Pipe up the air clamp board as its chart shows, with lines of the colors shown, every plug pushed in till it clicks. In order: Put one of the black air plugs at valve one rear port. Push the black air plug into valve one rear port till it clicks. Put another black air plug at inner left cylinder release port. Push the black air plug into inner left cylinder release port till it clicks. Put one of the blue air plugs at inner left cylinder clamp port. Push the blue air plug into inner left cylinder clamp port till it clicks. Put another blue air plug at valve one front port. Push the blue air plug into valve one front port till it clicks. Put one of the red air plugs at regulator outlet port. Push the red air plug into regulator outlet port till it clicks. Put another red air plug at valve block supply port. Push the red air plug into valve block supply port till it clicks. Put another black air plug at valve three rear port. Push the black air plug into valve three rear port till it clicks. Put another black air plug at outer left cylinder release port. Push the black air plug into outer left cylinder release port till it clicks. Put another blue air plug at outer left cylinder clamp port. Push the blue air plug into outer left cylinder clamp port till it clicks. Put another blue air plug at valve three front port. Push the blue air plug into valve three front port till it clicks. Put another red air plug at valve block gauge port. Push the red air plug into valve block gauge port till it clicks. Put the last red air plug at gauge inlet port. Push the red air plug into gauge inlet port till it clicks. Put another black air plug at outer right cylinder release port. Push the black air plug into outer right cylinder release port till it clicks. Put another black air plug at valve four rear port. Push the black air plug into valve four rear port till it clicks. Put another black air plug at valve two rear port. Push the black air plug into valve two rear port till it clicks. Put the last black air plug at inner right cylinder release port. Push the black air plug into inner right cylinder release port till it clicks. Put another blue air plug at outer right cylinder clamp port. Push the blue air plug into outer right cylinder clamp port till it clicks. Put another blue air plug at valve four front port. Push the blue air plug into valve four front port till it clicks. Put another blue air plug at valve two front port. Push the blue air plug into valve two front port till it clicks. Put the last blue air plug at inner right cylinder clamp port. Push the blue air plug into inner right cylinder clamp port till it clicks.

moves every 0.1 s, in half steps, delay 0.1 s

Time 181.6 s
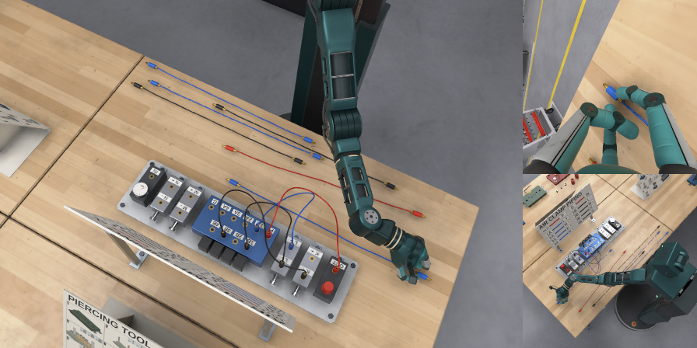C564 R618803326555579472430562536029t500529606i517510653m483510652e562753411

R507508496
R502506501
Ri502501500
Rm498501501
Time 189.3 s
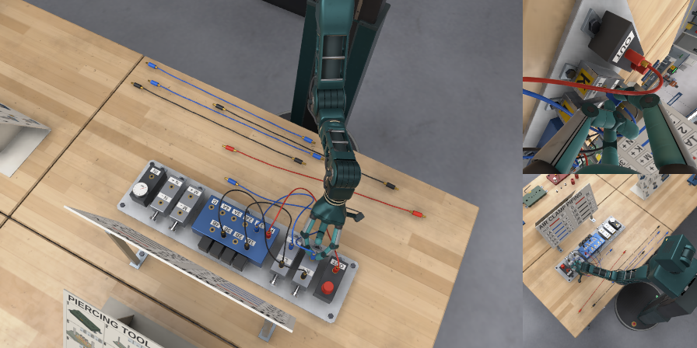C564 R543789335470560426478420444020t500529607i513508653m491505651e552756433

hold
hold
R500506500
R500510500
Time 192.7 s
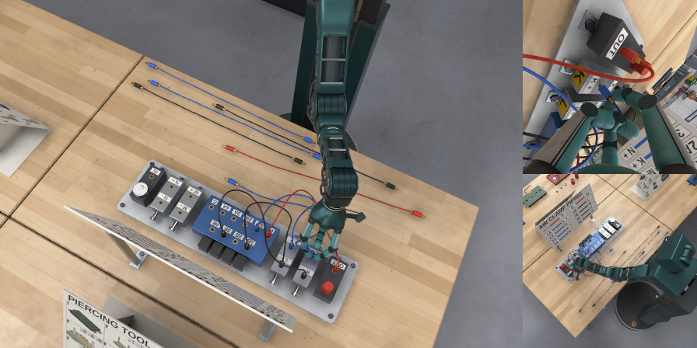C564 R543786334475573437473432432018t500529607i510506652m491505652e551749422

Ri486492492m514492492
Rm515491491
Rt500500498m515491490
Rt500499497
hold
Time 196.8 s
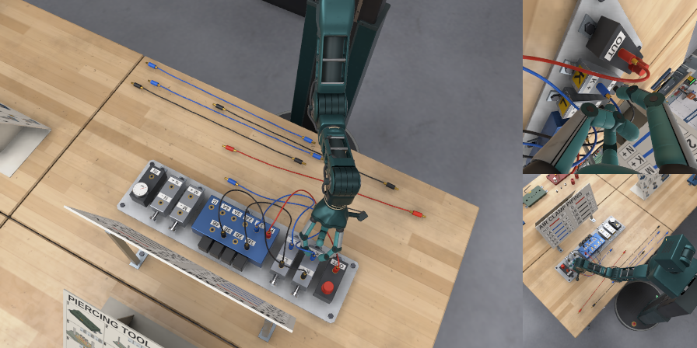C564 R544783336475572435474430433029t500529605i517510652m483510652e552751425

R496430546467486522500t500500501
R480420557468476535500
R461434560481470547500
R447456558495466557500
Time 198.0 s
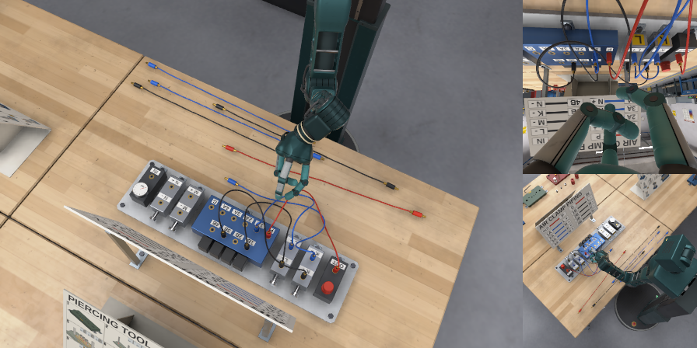C564 R517765370470565430572467439029t500530606i517510652m483510652e549764450

R450524546561492533500
R452530545565496528500
R456540540566502522500
R459550535567506520500
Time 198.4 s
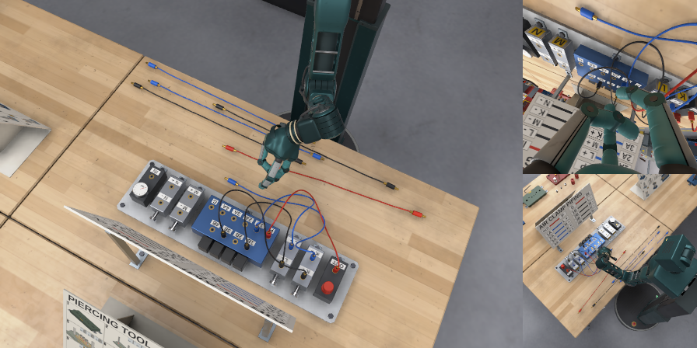C564 R506772381457582462578513439029t500529606i517510652m483510652e548763446

R461562529568508518500
R460574524566508516500
R462578519561508513500
R465578513553508510500
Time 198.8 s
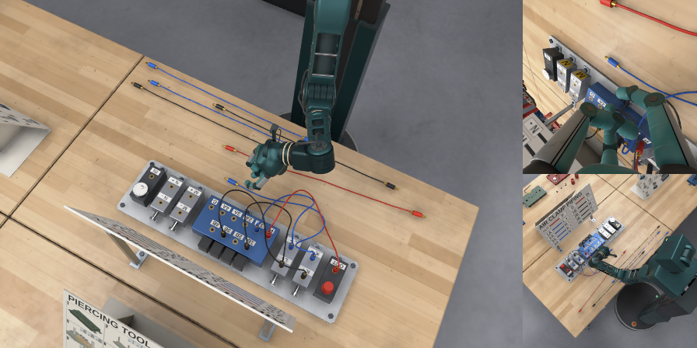C564 R497786388445583507571551451029t500529607i517510652m483510652e546759438

R474562512541506509500
R482544512528504505500
R492524508514502502500
hold
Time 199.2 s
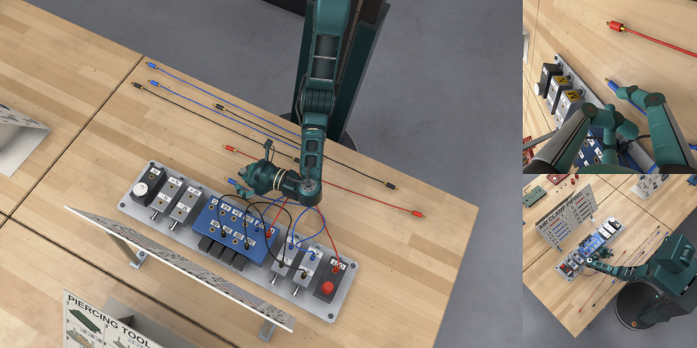C564 R492797391441575531566566464029t500530606i517510652m483510652e545755431

R499502502500500500500
R500500500
hold
hold
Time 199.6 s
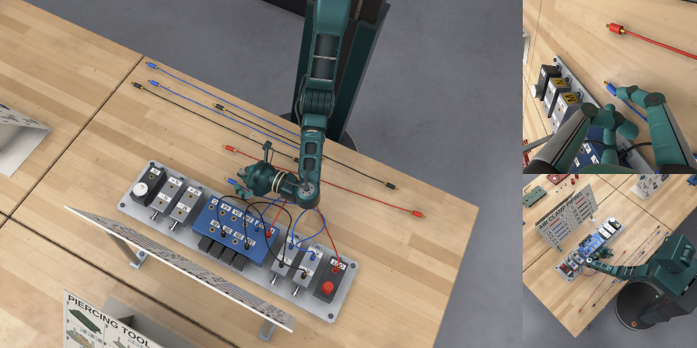C564 R492798391441574532565567465029t500529607i517510652m483510652e545755431

R495506503
R488514505
R481522507
R479526509500502500500
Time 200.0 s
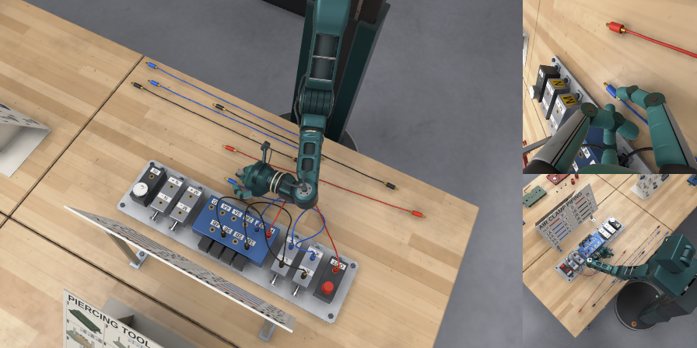C564 R489800392441574532565567464029t500530606i517510652m483510652e544755431

R481524509
R486518506
hold
R499504502
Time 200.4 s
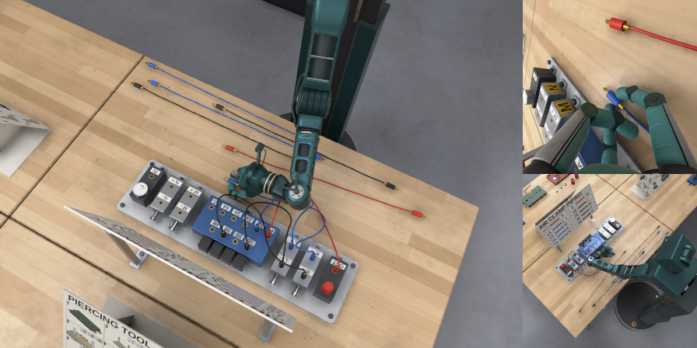C564 R486804393442574533565567464028t500529606i516510652m484509652e542755431

Ri501501501m498501501
Ri502501502m497502501
Rm496502502
Ri504502503m495503502
Ri492496500m508496500
Ri487493495m512493496
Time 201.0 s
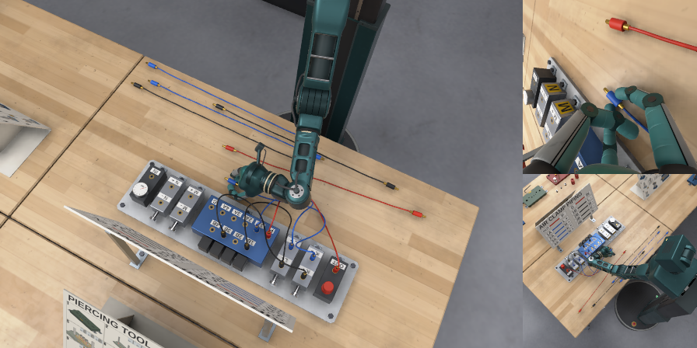C564 R487804394442574532565567464027t500529607i515509653m484509653e542755431

Rm511494496
Ri492497496m507497497
Ri492497496m507498497
Ri492497496m507498497
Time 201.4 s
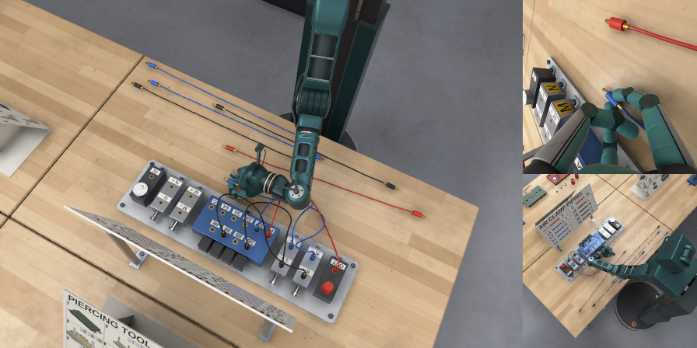C564 R486804394442575532565567464022t500529607i512507653m487507652e542755431

Rt500500499i492497496m507498497
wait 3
R500498500
R500496500
hold
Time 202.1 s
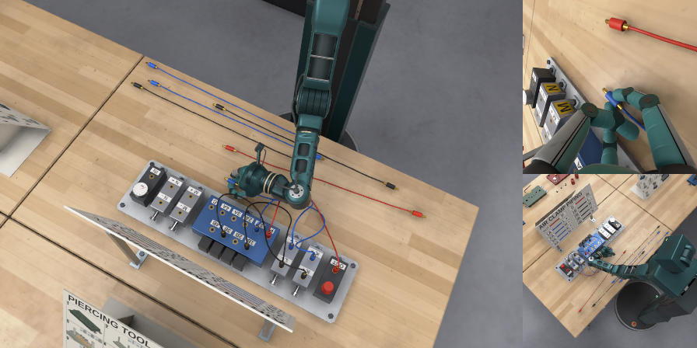C564 R486804394442575533565567464022t500529606i512507652m487508652e542755431

hold
hold
Rt500500498i490494496m509495497
Rt500500499i485491491m515491492
hold
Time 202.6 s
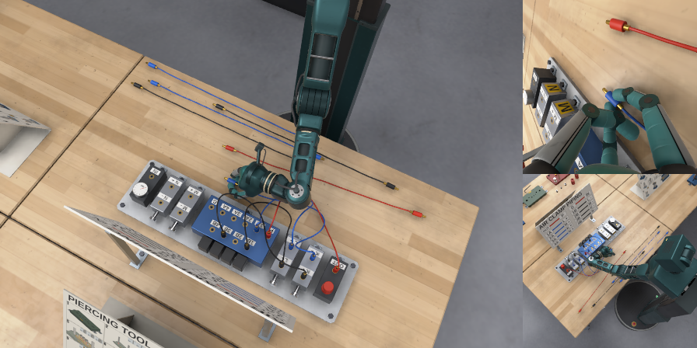C564 R486804394442575533565567464022t500529604i511507653m487508653e542755431

Rt500500501
Ri487493492m516491491
Rt500500502
hold
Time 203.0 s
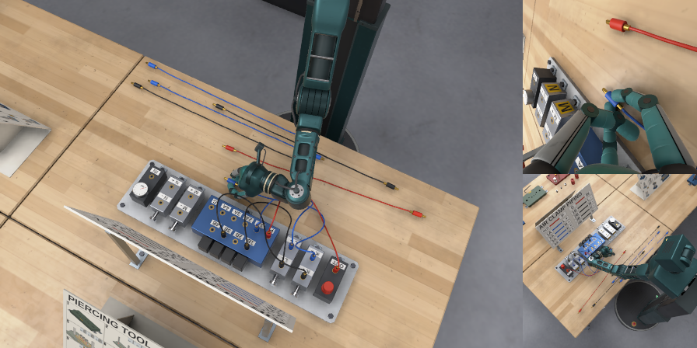C564 R486804394442575533565567464021t500529605i510506652m487508653e542755431

hold
hold
R502484499
R507468498
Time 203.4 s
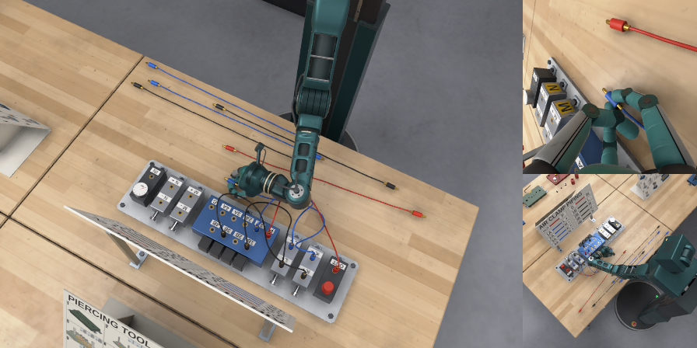C564 R486803394442575533565567464021t500530607i510506652m487508653e542755432

R511448497498500499500
R514434502492500498500
R508426515481500493500
R501428527473500486500
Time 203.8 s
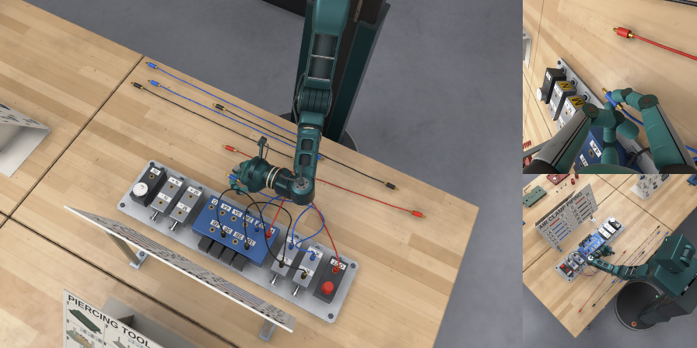C564 R489791393443577529566564461021t500530607i510506652m487508653e544758437

R496430536467500485500
R498436539456498480500
R502446538445494473500
R507460529438492470500
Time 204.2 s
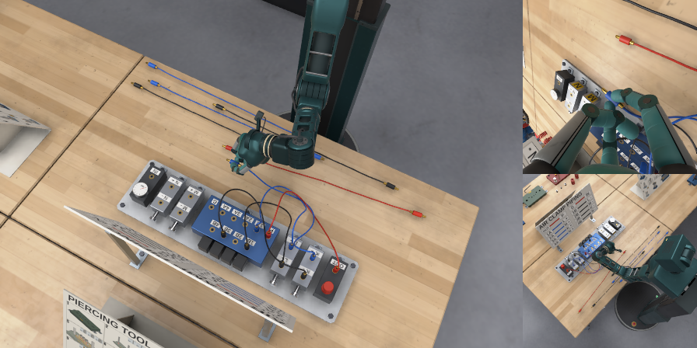C564 R489778400455589503575540447019t500529607i510506651m489507652e542763448

R508470517438492470500
R510478501440494469500
R512482485441494465500
R508484463443496459500
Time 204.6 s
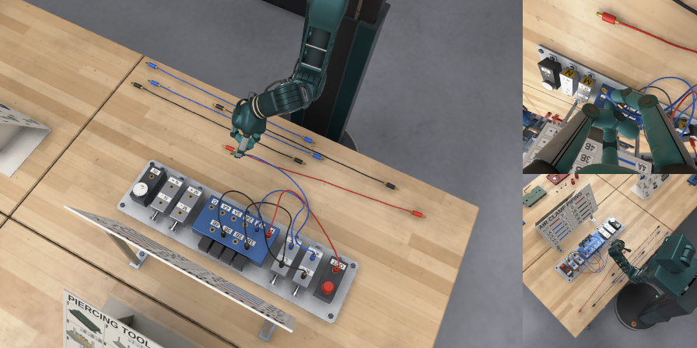C564 R492772401477589460582495443019t500530607i510506651m489507652e540766458

R502484440448498455500
R488484414454502448500
R477490394464506442500
R471510386481510439500
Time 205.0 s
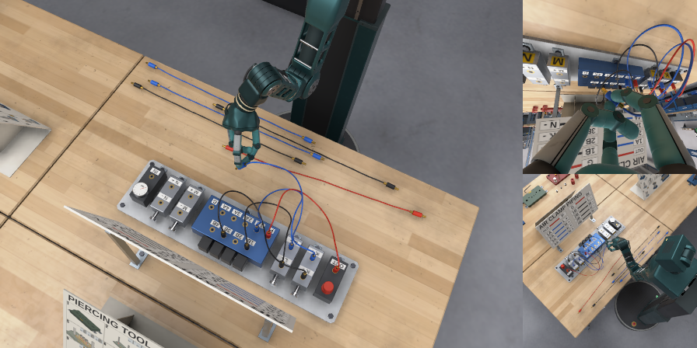C564 R492768386505571430571448453019t500530607i510506651m489507652e530763453

R472534391498512437500
R480560414514514442500
R492576440524512451500
R500568469521508470500
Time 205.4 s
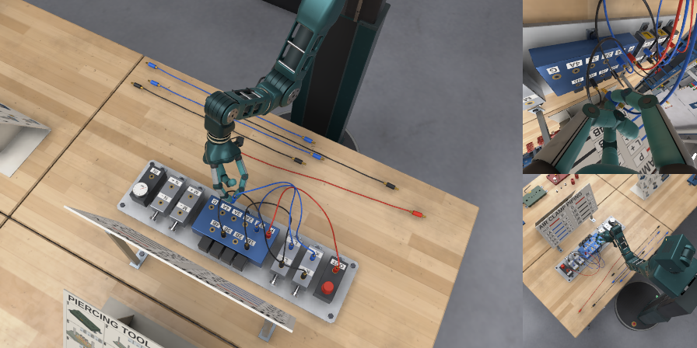C564 R487777365528565429538425446019t500530607i510506651m489507652e517753440

R503548488511504489500
R502524499
hold
hold
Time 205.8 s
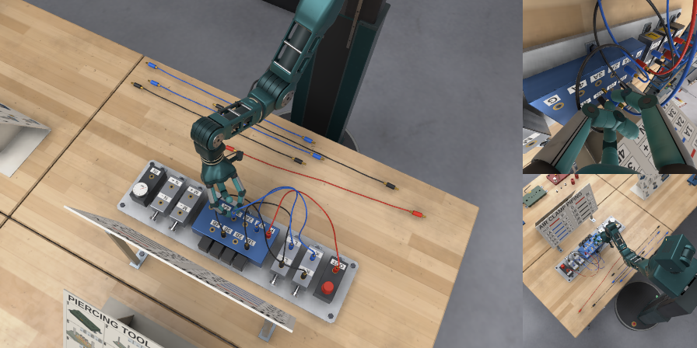C564 R488785363532567433530426440019t500530607i510506651m489507652e516752438

hold
R500502500
hold
hold
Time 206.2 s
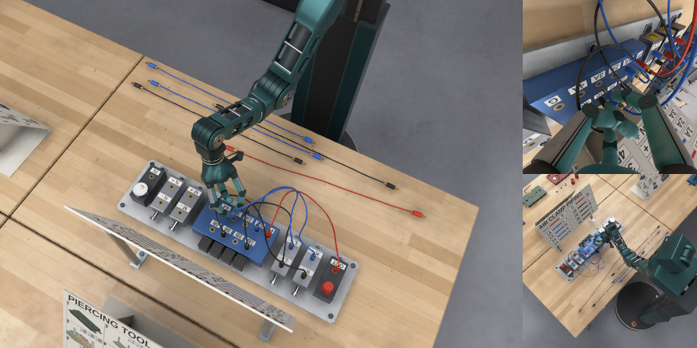C564 R488785363532567433530426440019t500529607i510506651m489507652e517752438

hold
R498506499498494493500
R496512501495488486500
R496514501495490488500
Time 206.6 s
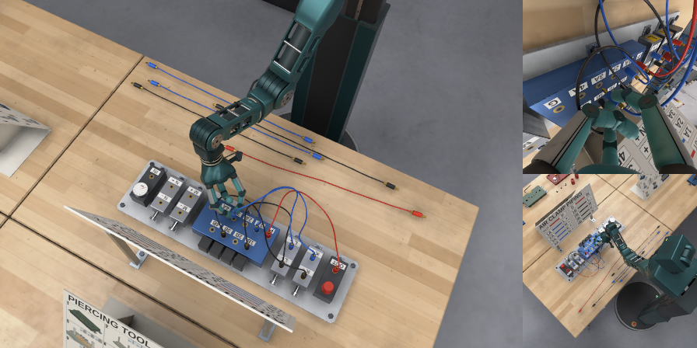C564 R488787363538564434529424442019t500530607i510506651m489507652e514751438

R498512499
R500512500500500500500
R502510501
R500506500
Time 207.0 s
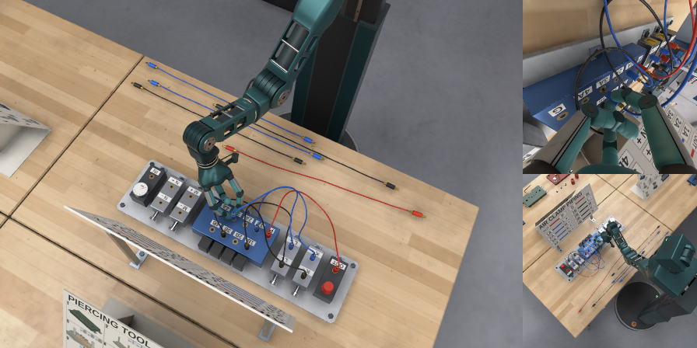C564 R487789363540563434528422444019t500529607i510506651m489507652e514750438

hold
hold
R500502500
hold
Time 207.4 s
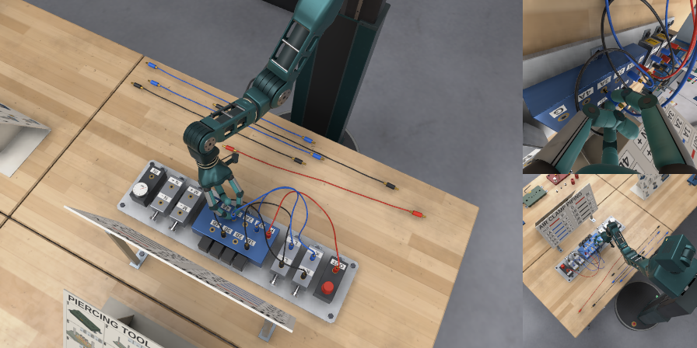C564 R487789363540563433528422444019t500530607i510506651m489507652e514750438

R500506500
R500510500
R500512500
R502514501
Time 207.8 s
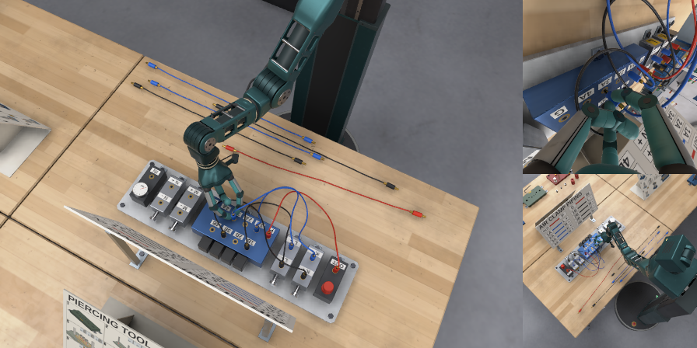C564 R487790363540563433528422444019t500530607i510506651m489507652e514751439

hold
hold
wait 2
Rt500499497i502501499m499500499
Ri507504499m492504499
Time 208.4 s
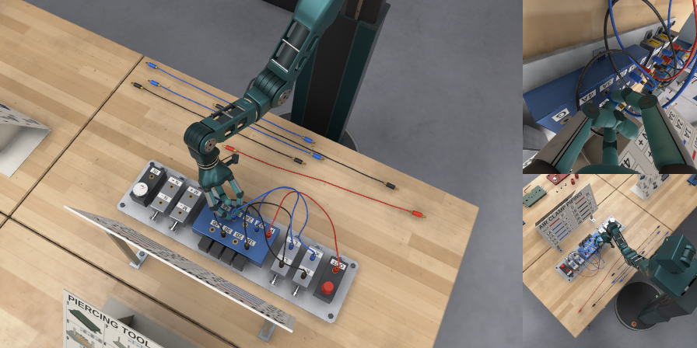C564 R487791363540563433528422444020t500529606i510506651m489507652e514751439

R501506498i507504499
Ri508505499m492505499
Rt500501501i504502501m497501501
Ri501500502m501500501
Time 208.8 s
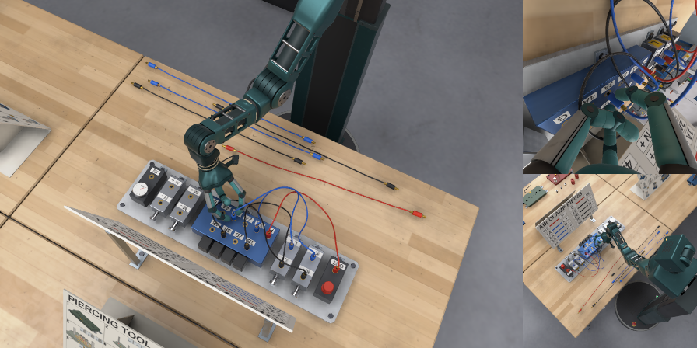C564 R487792363540563434528422444031t500529604i518510650m481511651e514751439

Rt500501502
Rt500500502
Ri499499501
hold
Rm501500500
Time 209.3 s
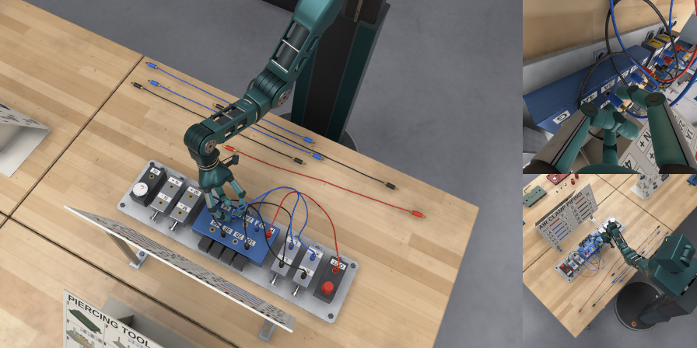C564 R487791363540563434528422444030t500529607i517510653m482510652e514751439

hold
R500498500
R502490499507502506500
R504480495511506511500
R506474493513506514500
R505476495513506512500
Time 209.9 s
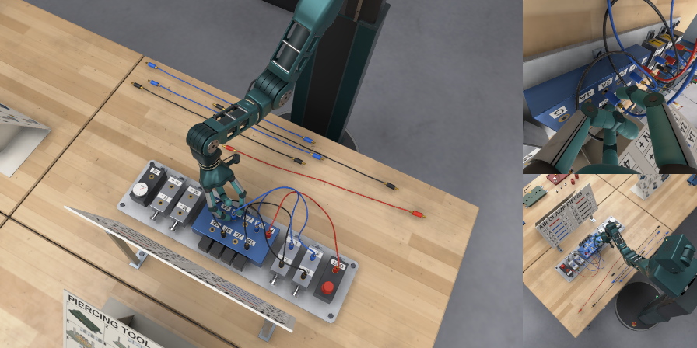C564 R488789362535568436531427439029t500529607i517510653m483510652e516750437

R502484499509504506500
hold
R500500500
hold
